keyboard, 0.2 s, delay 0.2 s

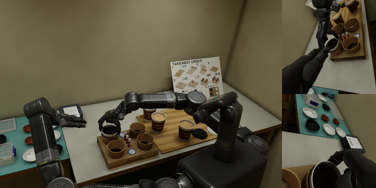R -100 823 990, 0 100 0, -96 0 27, 77, tips 15 1 124, 24 93 125, 6 93 125, -10 40 66, -22 39 59. L -259 713 799, 0 100 0, -53 0 -85, 30, tips 56 -104 75, 26 -143 96, 4 -153 102, -18 -145 97, -40 -123 85. Base. Camera 933, 4 51 86, 100 -7 0

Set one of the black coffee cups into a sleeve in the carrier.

R> x17 thumb 0 1 -1 index 0 -1 0 middle 0 -2 0 ring 0 0 -2 little 0 0 -1 L> x1
